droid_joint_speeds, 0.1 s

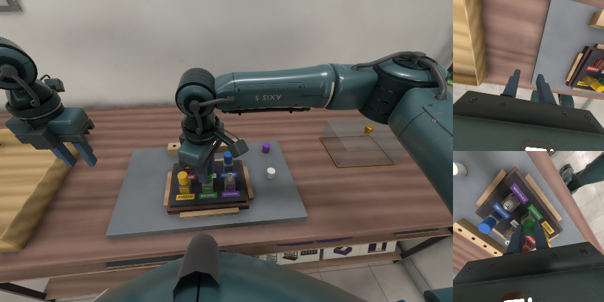R joints 92 15 -93 100 -89 87 24, 402 9 112, 0 0 -100, -87 48 0, 21. L joints 93 61 -86 110 -86 95 -134, 429 278 160, 1 0 -100, -6 -100 0, 34. Torso joints 350. Base. Camera 110 -8 480, 70 -7 -71, -10 -99 0

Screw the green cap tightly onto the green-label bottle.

[0.18, 0.00, -0.02, 0.00, 0.18, -0.01, 2.06, 1.00, 0.11, -0.02, 0.06, -0.03, 0.10, 0.12, 0.00, 0.69, -0.058, 0.000, 0.000, 0.00]
